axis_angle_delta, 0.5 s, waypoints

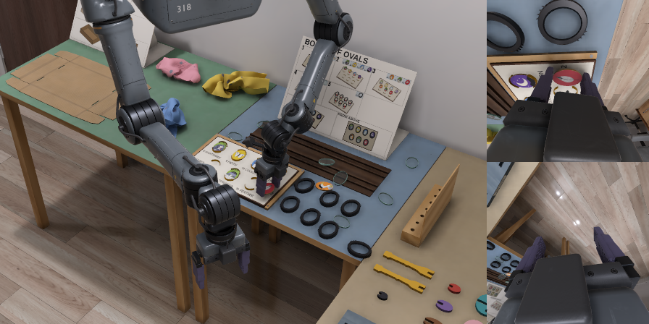R 537 -183 247, 0 0 -100, 0 -100 0, 94. L 115 152 39, -10 -5 -99, 29 -96 2, 54. Base. Camera 1437 -554 1361, -70 33 -63, 43 90 0

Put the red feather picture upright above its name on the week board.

right position: 0.0 0.0 0.0
left position: -0.1 -0.1 -0.3; rotation: 0.51 -0.40 -0.76 0.2; gripper: 4.8
base: 0.0 0.0 0.0
